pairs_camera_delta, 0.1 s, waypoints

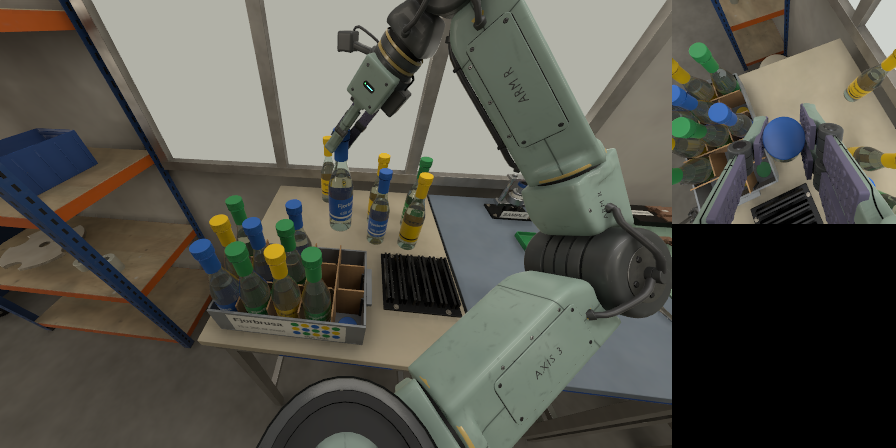R 6 -160 422, -49 41 77, 50 -59 64, 29. Base. Head 6 42. Camera 509, 0 -74 -67

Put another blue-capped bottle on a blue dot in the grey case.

position x=-23 y=+51 z=-57 rotation rx=-0.4 ry=-10.1 rz=-9.2 grip=-28 | base forward=+0 left=+0 turn_left=+0.0 | head pan=-0.9 tilt=-0.6
